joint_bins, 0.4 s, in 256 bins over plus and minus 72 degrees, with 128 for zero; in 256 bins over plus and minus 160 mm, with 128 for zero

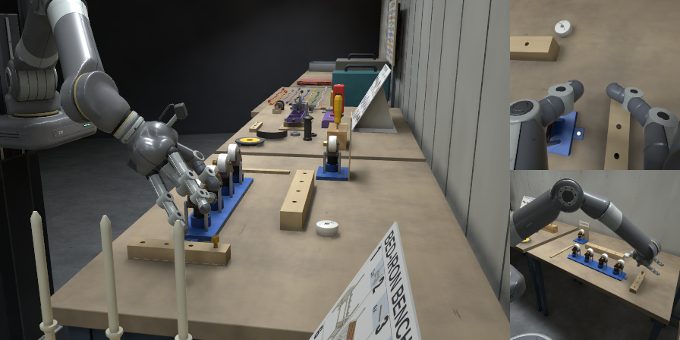R joints 36 50 -9 76 54 63 -21, 751 -351 140, 70 30 -65, 23 -95 -20, 28, tips 0 -26 176, 30 123 159, 0 25 178, -30 124 157. Torso joints 767. Base. Camera 1142 -1265 443, -30 92 -26, 95 31 -1

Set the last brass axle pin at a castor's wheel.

132 142 131 113 127 128 105 46 128 128 128 128 128 128 128 128 128 128 128 128 128 128 128 128
